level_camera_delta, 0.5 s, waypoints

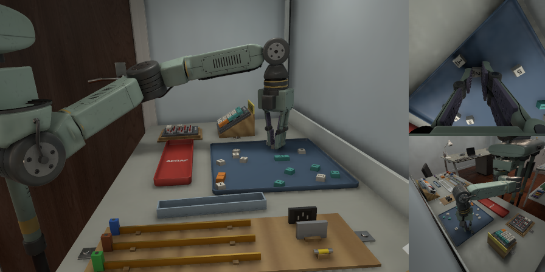R 188 261 781, 1 100 0, 74 0 -67, 16. Base. Camera 288, -2 29 96, 100 6 0

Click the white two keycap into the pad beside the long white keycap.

R498484500500499500484 B500500500
